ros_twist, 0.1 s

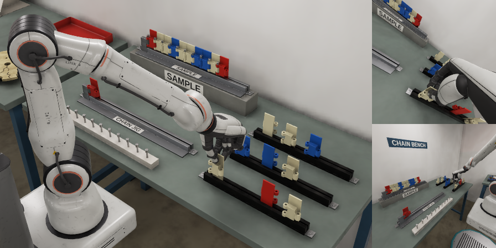R 463 -181 116, 4 0 -100, 100 -3 4, 0, tips 21 54 176, 34 74 178, 9 76 177, -14 58 85, -30 58 76. Base. Camera -471 -874 1097, 60 53 -60, 65 -76 -2

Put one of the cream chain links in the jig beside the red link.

twist: {linear: {x: 0.019, y: 0.058, z: 0.083}, angular: {x: 0.00, y: 0.00, z: 0.00}}
gripper: {position: 0.000}
thumb: {thumb_x: 0.000, thumb_y: 0.000, thumb_z: 0.000}
index: {index_x: 0.000, index_y: 0.000, index_z: 0.000}
middle: {middle_x: 0.000, middle_y: 0.000, middle_z: 0.000}
ring: {ring_x: 0.000, ring_y: 0.000, ring_z: 0.000}
little: {little_x: 0.000, little_y: 0.000, little_z: 0.000}
cmd_vel: {linear: {x: 0.000, y: 0.000}, angular: {z: 0.00}}
